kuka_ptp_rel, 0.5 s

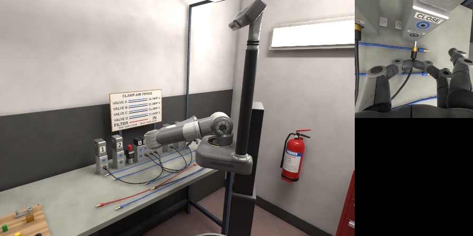R joints -18 106 -80 134 -18 -93 -154, 350 -413 53, 26 -44 -86, -50 -82 27, 0, tips 0 -13 160, 30 94 177, 0 7 163, -30 94 177. Torso joints 882. Base. Camera -36 1106 720, 29 -92 -27, -95 -30 2

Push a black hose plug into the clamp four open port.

PTP_REL {A1 -0.82, A2 2.11, A3 -4.08, A4 -4.22, A5 -9.82, A6 0.83, A7 3.63}
